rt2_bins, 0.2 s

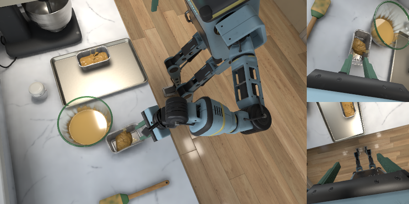R 365 22 308, 0 0 -100, 0 -100 0, 110. L 542 457 108, 48 -13 -87, 9 -98 19, 32. Camera 658 706 952, -22 -37 -90, -93 35 8

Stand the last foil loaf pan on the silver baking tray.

0 128 128 128 128 128 128 0 126 143 129 128 128 128 181
